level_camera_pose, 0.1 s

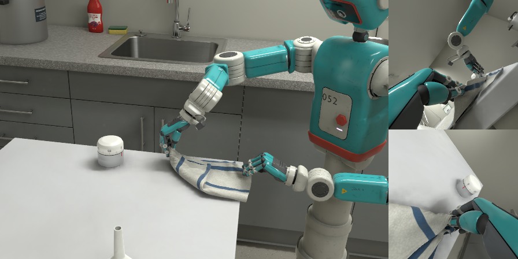R -38 501 907, 0 99 -14, -100 0 -3, 0, tips 10 27 83, 13 36 83, 1 33 84, -8 28 80, -18 30 72. L 138 499 842, -85 47 23, 46 88 -10, 0, tips 13 -27 83, 16 -34 83, 3 -27 83, -8 -29 81, -18 -30 72. Camera 1452, 2 43 90, 100 -4 0
R490625477500599486400500497000t500500500i500500500m500500500r500500500l500500500 L535625460415547523546588490000t500500500i500500500m500500500r500500500l500500500

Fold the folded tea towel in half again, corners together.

R491625477t502522492i500489496m502494497l500501500 L532619458421557522557582491000t499482492i497511495m500503498l500499500
